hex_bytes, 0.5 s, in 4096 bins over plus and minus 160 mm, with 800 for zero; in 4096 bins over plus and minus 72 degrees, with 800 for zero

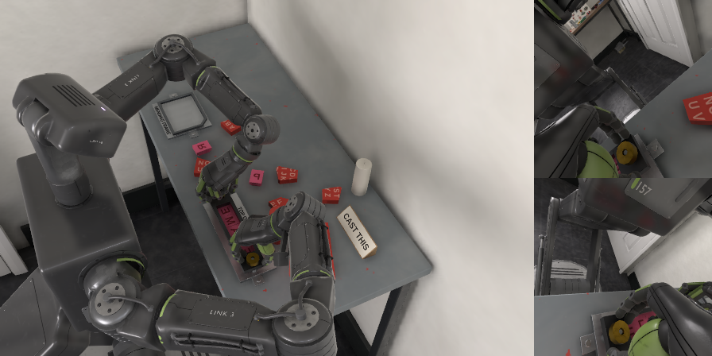R -30 1059 661, 0 100 0, -96 0 29, 38, tips 14 20 124, 24 74 126, 6 73 125, -10 41 61, -22 40 55. L -115 1059 852, 0 100 0, 94 0 33, 45, tips 16 -17 125, 23 -77 126, 6 -78 126, -10 -40 62, -22 -40 55. Base. Camera 1116, 0 76 65, 100 0 0

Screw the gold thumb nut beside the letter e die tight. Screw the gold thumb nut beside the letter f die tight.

80380B7FF8067F94349F28008008008008008008008008007F381282D7F880280D7FE8008008008008008B98008008008008008008008008008028038277F77FD80C800800800
